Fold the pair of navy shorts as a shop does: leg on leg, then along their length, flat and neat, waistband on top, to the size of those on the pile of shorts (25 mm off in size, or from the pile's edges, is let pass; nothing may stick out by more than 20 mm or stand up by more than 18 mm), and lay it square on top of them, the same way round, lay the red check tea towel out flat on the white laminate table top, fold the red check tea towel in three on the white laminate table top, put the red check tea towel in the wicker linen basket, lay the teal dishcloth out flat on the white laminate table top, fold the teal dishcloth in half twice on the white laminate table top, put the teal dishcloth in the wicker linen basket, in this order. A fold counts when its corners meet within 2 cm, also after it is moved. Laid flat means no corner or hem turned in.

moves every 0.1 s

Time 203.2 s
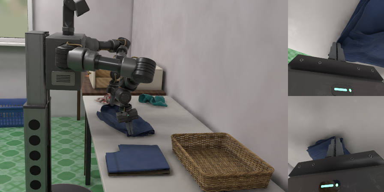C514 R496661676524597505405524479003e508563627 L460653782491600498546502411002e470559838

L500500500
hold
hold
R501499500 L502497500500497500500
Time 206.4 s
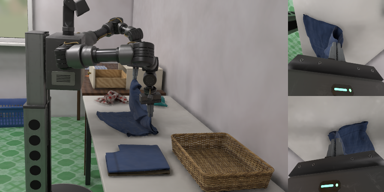C514 R522635682508599512403510479003e506544619 L496607788495599487594509532002e458523841

R511492503501500503500 L514486504499484500500e497492499
R511494503501500502500 L514488504498485500500
R511494503501500502500 L513489503498485500500
R511495503501499502500 L513490503499485501500
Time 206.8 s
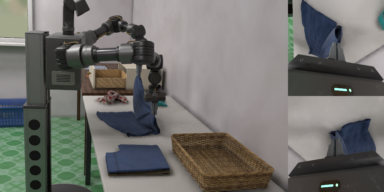C514 R527633683504599514402507479003e506542620 L501602790497599484586510550002e457521840

R510495502501500502500 L512490502499486501500
R510496501501500502500 L512491502499487500500
R510496502501500502500 L512491502499487500500
R509497502501500502500 L510492503499488500500
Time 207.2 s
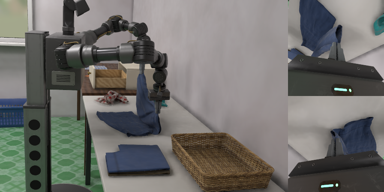C514 R531631684501599515402504479003e506542622 L507598791500598482574512567002e458520840

R509497502501500502500 L510493503498489500500
R508498502501500502500 L509494502498490500500
R507498502 L509495502499490500500
R506498501500500501500 L508495502500491500500
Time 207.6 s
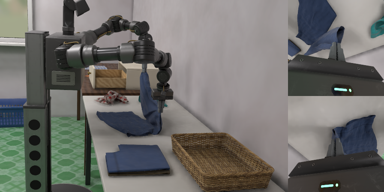C514 R535630686498599517402502479003e507542624 L512595792503598480560514578002e458520840

R507498501500500502500 L507496501499492500500
L504497501499495500500
hold
R500500500
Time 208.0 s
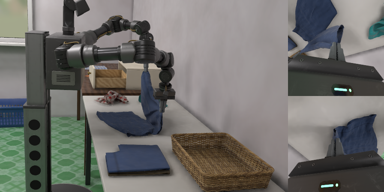C514 R537629686496599517402500479003e507542625 L514594792505598479554515583002e458520840

hold
hold
hold
L500500500
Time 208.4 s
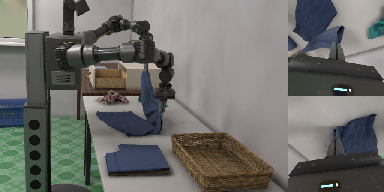C514 R537629686496599517402500479003e507542625 L514594792505598479554515583002e458520840

hold
hold
hold
hold
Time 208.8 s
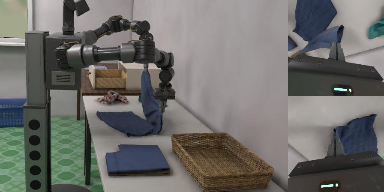C514 R537629686496599517402500479003e507542625 L514594792505598479554515583002e458520840

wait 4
R498499499 L497499499
R497498499 L494499498501500500500e497496500
R496498499 L491499498501501500500e496496501
R496498499500500499500 L489499498501502500500e495497502
